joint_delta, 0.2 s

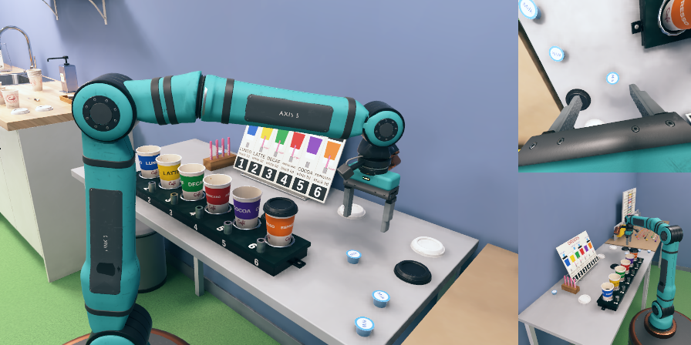R joints 21 0 98 0 82 -44, 615 -207 129, -1 0 -100, -39 92 1, 86. Base. Camera 60 -871 572, 37 85 -37, 92 -39 2

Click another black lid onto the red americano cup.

R515563466499468485500 B500500500
